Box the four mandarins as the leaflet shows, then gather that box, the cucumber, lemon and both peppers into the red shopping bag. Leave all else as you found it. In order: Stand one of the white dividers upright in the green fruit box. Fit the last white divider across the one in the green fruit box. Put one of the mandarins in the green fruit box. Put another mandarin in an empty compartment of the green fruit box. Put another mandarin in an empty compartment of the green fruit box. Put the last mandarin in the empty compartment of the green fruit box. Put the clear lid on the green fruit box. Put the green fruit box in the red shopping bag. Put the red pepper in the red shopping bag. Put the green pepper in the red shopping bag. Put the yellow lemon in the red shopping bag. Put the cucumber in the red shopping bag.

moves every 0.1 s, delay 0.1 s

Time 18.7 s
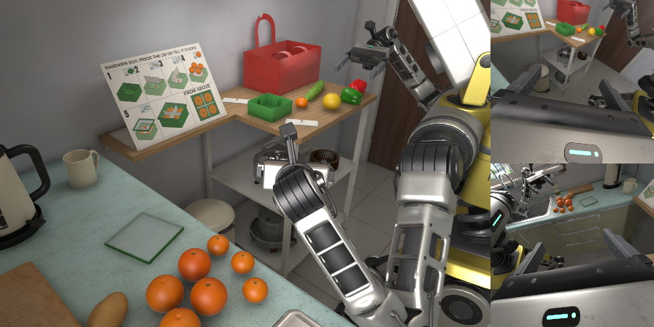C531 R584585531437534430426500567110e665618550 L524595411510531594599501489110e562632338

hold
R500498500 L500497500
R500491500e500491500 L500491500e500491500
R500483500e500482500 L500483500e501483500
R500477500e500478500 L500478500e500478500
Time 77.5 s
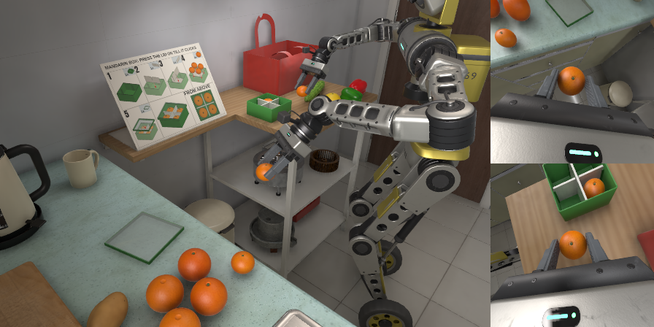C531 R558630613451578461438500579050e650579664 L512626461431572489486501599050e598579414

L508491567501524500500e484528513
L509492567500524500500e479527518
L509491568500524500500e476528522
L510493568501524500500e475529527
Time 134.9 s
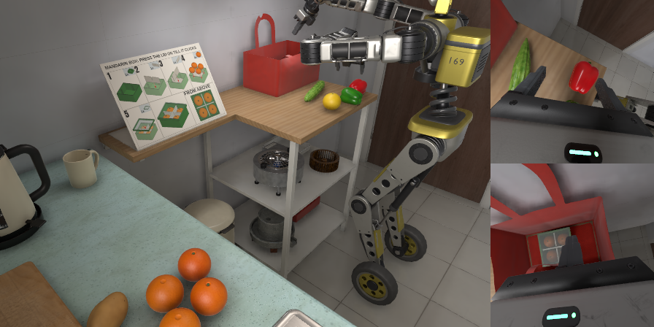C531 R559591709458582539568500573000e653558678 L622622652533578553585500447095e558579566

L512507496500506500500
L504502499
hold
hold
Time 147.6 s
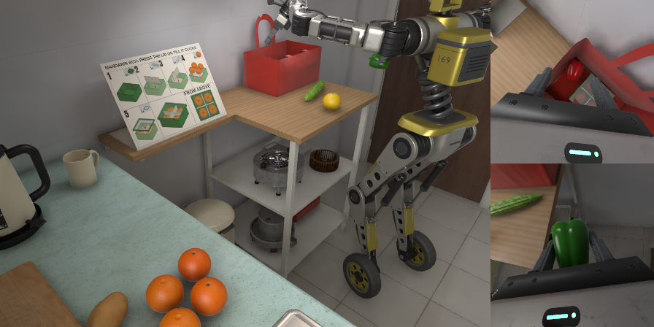C531 R663622696433571524536503593061e767562667 L525591668447584511520500598075e552558591

R507499510
hold
hold
hold
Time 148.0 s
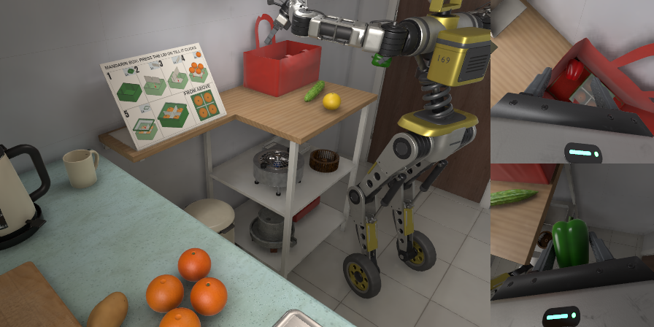C531 R665622700433570522532500595061e768561666 L525591668447584511520500598075e552558591

hold
hold
R500501499
R500501499500499500500
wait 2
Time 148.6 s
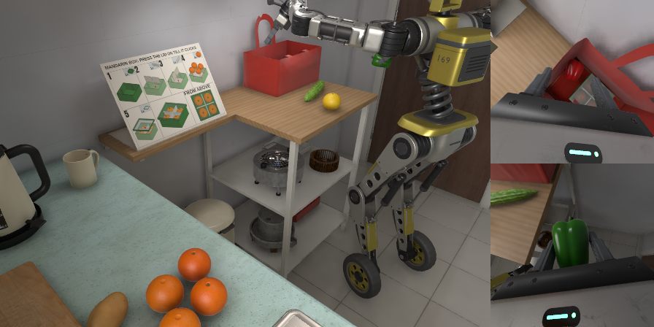C531 R665622700433571522531500595061e768562666 L525591668447584511520500598075e552558591

hold
B500500503
B500500510
B500500520
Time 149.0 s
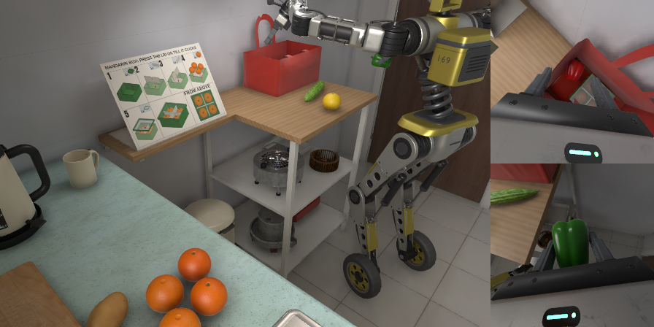C531 R664622700432571521530500596061e767562667 L524591666447584510519500598075e552558589

L499500499 B500500530
R499500500 B500500540
L499500499 B500500549
B500500557
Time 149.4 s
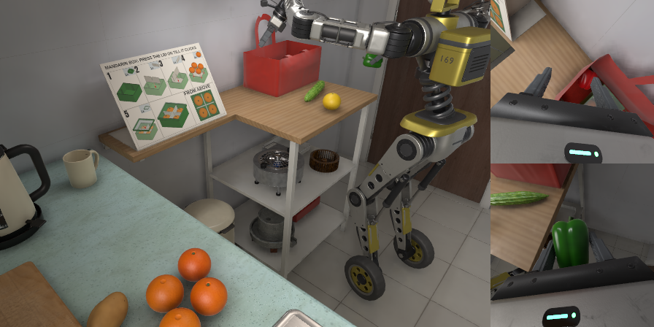C531 R649622698430571513518500598061e755562678 L514591647446584504507500600075e551558574

L500500499 B500500563
R499499499 L500500499500499500500 B500500569
B500500574
L500500499 B500500577
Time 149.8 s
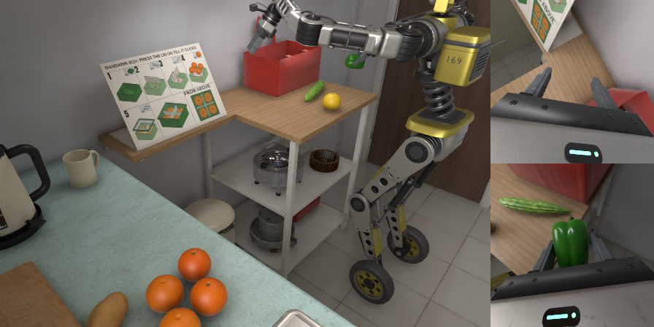C531 R623622689429571498497500600061e731561692 L502591612446584492486500599075e553558549

L500500499 B500500578
B500500578
B500500577
B500500574
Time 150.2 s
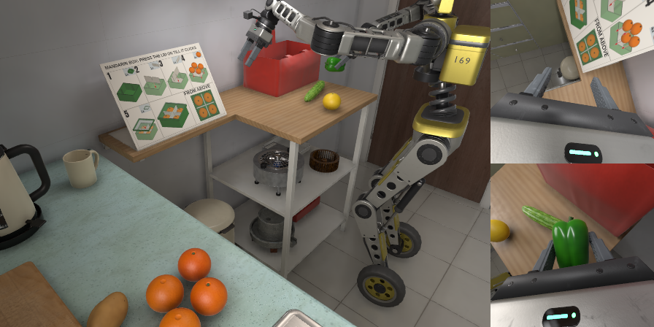C531 R597622674432571481473500596061e701561702 L498591569449584480462500593075e563558520

B500500570
B500500565
B500500558
R501500501 L500500501 B500500550
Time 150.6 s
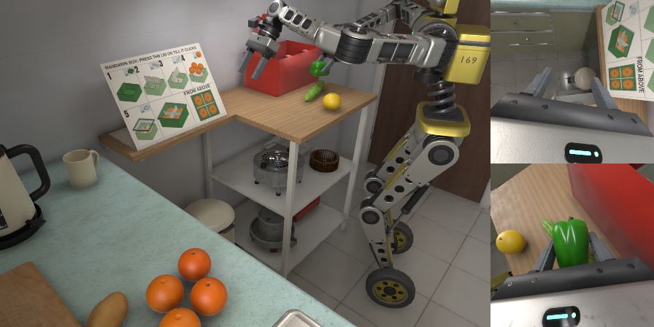C531 R579622656437571468455500589061e675561705 L502591534455584470445500583075e576558499

B500500541
B500500532
L500500501 B500500522
B500500512
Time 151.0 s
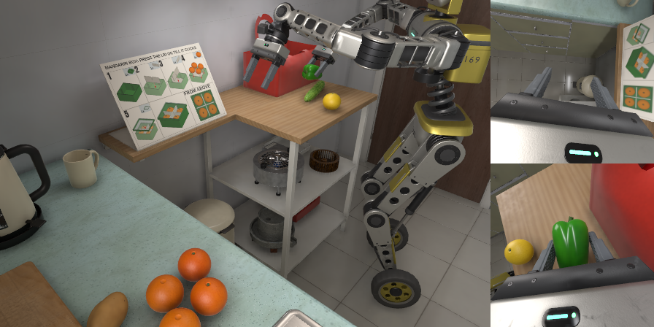C531 R571622646441571461446500584061e662562705 L507591517458584466436500577075e584558489

R501500501 L500500502
L500500501500501500500
hold
R500499500
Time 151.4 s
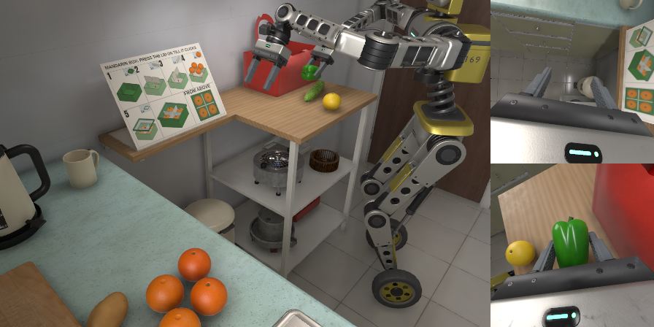C531 R571622646441571461445500584061e661562705 L508591516458584466437500577075e585558489

hold
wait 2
R499488505500503500500
R497475511500507499500
R495462517500511498500
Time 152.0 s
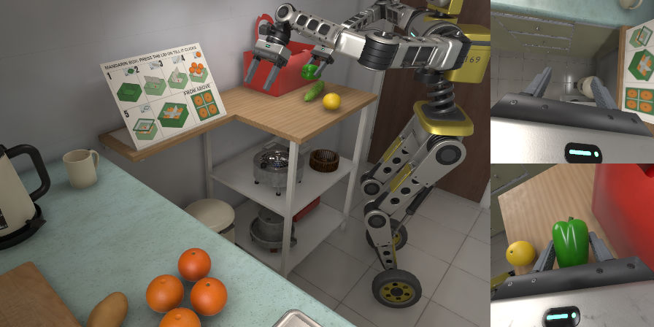C531 R571618647440571463448501585061e663561705 L508591516458584466437500577075e585558489

R493454524499514498500
R491450532499519497500
R490451539500524496500
R488457547500528496500e498486498
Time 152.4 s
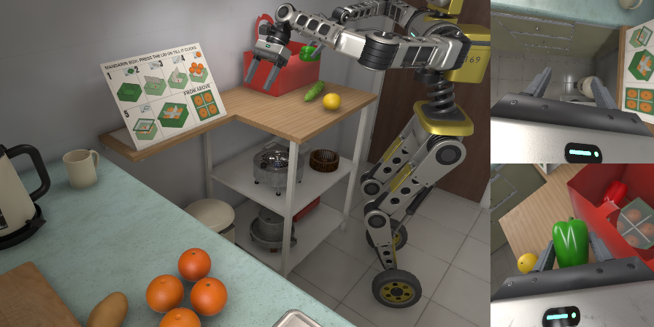C531 R567598659435573478471503596061e667557705 L508591516458584466436500577075e585558489

R486466554499533496500e493485497
R486480559499536495500e488485496
R486492562500538494500e482486495
R487500563500539494500e477486493
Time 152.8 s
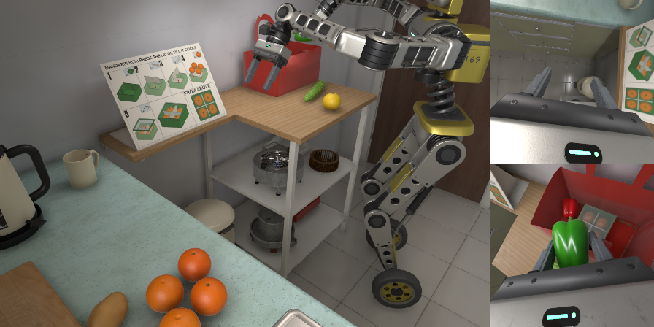C531 R562586683438578509521505598061e662551703 L508591516458584466436500577075e585558489

R488505563500539495500
R489511562500538495500
R490520557500535495500
R493532541500526496500
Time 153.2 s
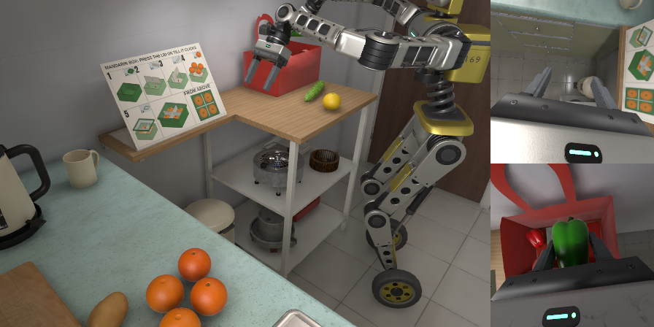C531 R557589710459583538571503570061e649547699 L508591516458584466436500577075e585558489

R496542525500516498500
R498547512501507499500e488513498
R499546504e492511499
R500541505
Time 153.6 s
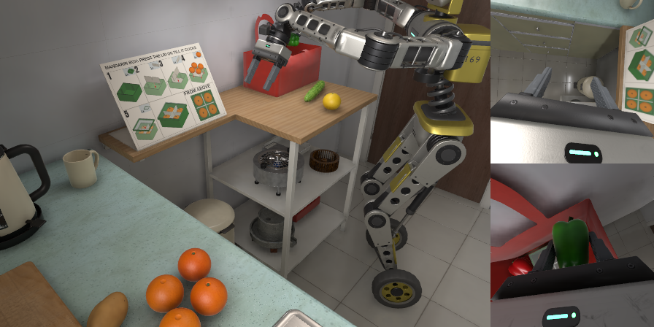C531 R556607720471584546584500553061e643552698 L508591516458584466436500577075e585558489

R501536510
R503529516
R503522519
R501520514
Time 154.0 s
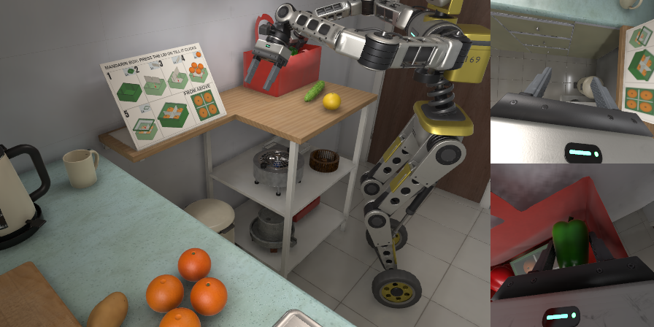C531 R556622725471584546584500554061e642558698 L508591516458584466436500577075e585558489

R500521507
R500522503
R501522501
R501522500
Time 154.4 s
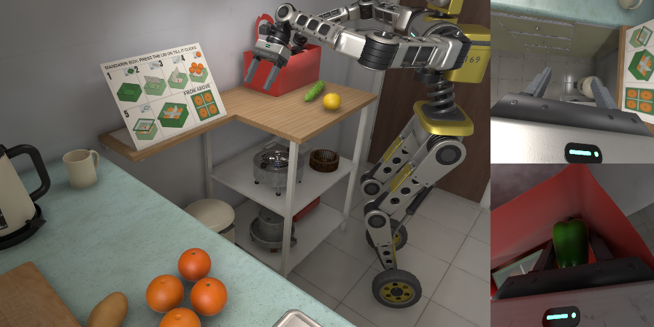C531 R556631729471584546584500554061e640562698 L508591516458584466436500577075e585558489

R500521500
R500519500
R500517499
R500510500
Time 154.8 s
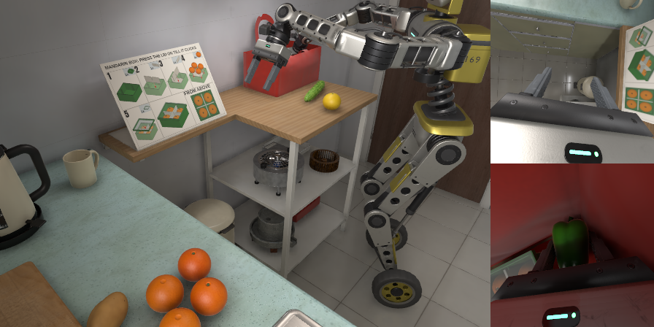C531 R557640729471584546584500554061e638566697 L508591516458584466436500577075e585558489

R500503500500500500511
hold
hold
hold
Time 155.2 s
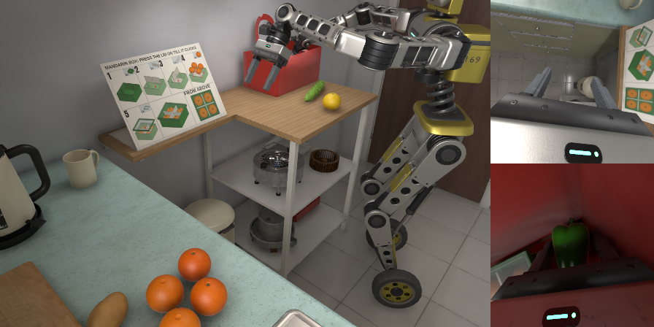C531 R556642729471584546584500554072e638566697 L508591516458584466436500577075e585558489

hold
hold
hold
hold
